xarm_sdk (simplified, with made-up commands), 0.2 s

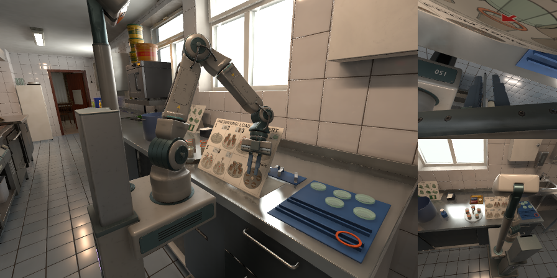R 322 -163 116, -41 -15 -90, 46 -89 -6, 16. Base. Camera -233 -610 429, 59 76 -25, 78 -62 -3
arm.set_servo_cartesian([322.0, -163.1, 116.5, -176.1, 25.2, 28.9])
arm.set_gripper_position(123)
base.move(0.0, 0.0, 0.0)

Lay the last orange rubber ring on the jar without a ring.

arm.set_servo_cartesian([327.1, -229.9, 111.8, -177.1, 20.8, 30.0])
base.move(0.0, 0.1, 0.0)
